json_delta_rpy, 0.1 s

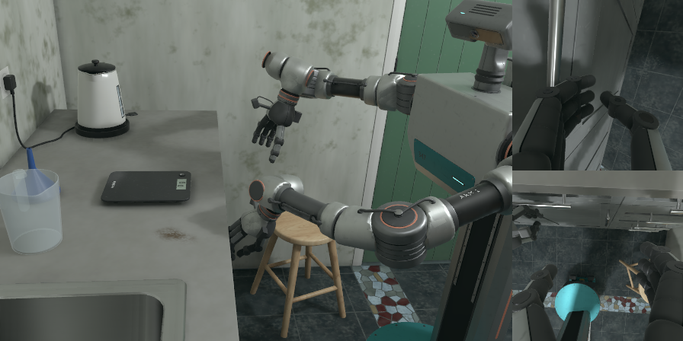R 524 -271 202, 33 -1 -95, -4 -100 0, 110, tips 0 -65 145, 23 63 147, 0 63 147, -23 62 147. L 656 -70 -4, 43 -25 -87, -89 4 -45, 6, tips 0 13 145, 23 -12 147, 0 -12 147, -23 -11 147. Base. Camera 920 964 736, -26 -87 -42, -96 26 4

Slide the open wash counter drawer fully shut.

{"left": {"index": {"index_x": 0.0, "index_y": 1.0, "index_z": -0.6}}}
